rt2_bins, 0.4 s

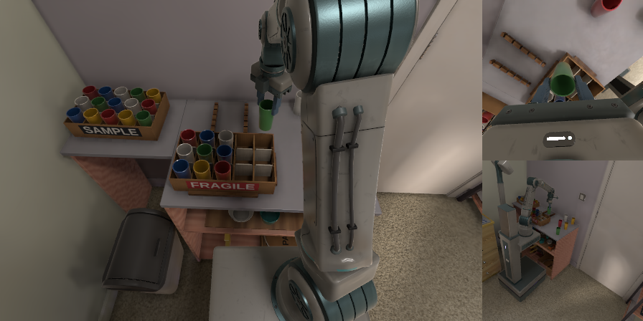R 542 70 203, 1 0 -100, -74 -68 -1, 48. Base. Head 0 54. Camera -4 150 685, 58 0 -81, 0 -100 0

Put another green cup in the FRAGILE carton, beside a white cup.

0 111 174 113 128 128 128 157 128 128 128 128 128
